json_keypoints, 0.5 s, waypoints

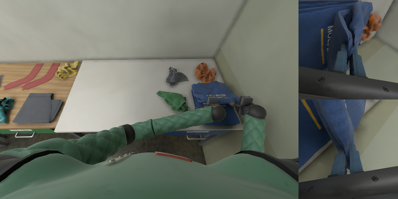R 549 -610 970, 73 -26 -63, 66 0 75, 7. L 550 -408 970, 73 -26 -63, 65 0 76, 7. Base. Head 0 58. Camera 126 -7 1675, 53 0 -85, 0 -100 0
{"right": {"points": [461.1, -579.1, 1046.2, 539.7, -610.3, 960.0, 557.7, -610.2, 980.6]}, "left": {"points": [462.1, -377.3, 1045.7, 558.8, -408.1, 980.2, 540.9, -408.2, 959.4]}, "base": [0.0, 0.0, 0.000], "head": [0.001, 1.013]}

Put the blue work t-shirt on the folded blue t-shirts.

{"right": {"points": [409.9, -580.2, 995.6, 485.0, -611.6, 906.5, 503.2, -611.5, 925.7]}, "left": {"points": [410.5, -378.5, 994.8, 504.1, -409.3, 925.0, 485.6, -409.3, 905.4]}, "base": [-0.1, -0.1, 0.000], "head": [0.002, 1.013]}
